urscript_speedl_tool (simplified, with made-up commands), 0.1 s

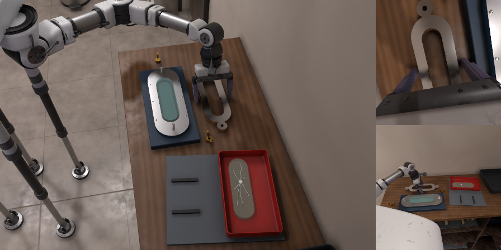R 93 970 851, 7 94 -33, -98 0 -19, 107. Camera 990, 1 80 60, 100 -1 0

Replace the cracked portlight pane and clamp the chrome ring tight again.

speedl(in_tool([0.000, 0.000, 0.000, 0.00, 0.00, 0.00]), a=5)
rq_move(88)
